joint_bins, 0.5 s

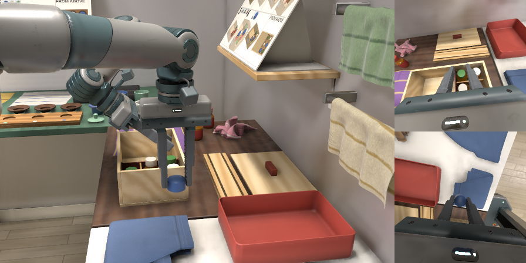R joints 122 60 -125 103 -76 81 -52, 571 -420 164, 0 0 -100, -100 1 0, 36. L joints 93 -5 -102 110 45 -100 116, 585 -143 132, 75 1 -66, 0 -100 0, 36. Torso joints 626. Base. Camera 476 -1122 532, 18 92 -35, 98 -19 0

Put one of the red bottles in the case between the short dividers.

128 128 128 128 128 128 128 60 129 133 129 131 130 133 123 71 128 128 128 128
